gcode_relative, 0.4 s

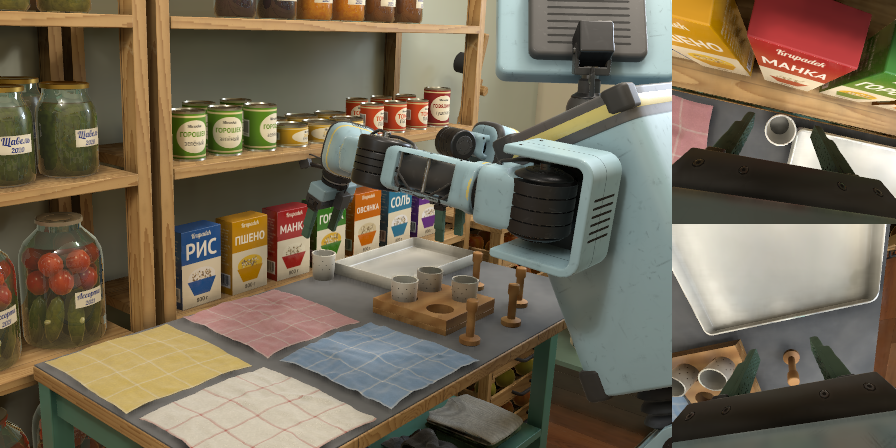R 496 -160 115, -1 1 -100, 2 -100 -1, 70. L 721 36 116, 34 0 -94, 1 -100 0, 78. Base. Camera -457 1316 575, 64 -73 -25, -74 -67 3

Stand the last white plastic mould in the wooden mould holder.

M100 (base) -1.8 -0.3 0.0
